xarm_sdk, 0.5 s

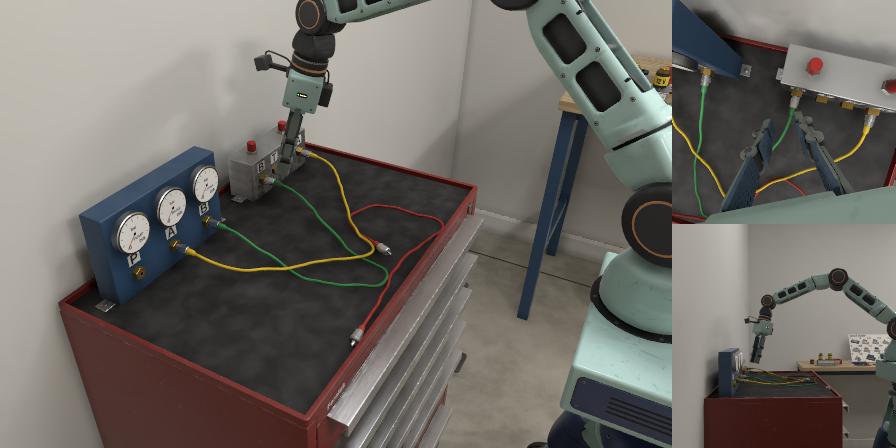R 683 -104 103, 23 12 -97, 47 -88 0, 32. Base. Camera 100 759 646, 40 -73 -55, -88 -48 0
arm.set_servo_cartesian([683.2, -103.9, 102.9, -179.9, -15.2, 28.2])
arm.set_gripper_position(199)
base.move(0.0, 0.0, 0.0)

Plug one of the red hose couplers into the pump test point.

arm.set_servo_cartesian([646.6, -95.6, 105.3, -179.5, -15.0, 50.1])
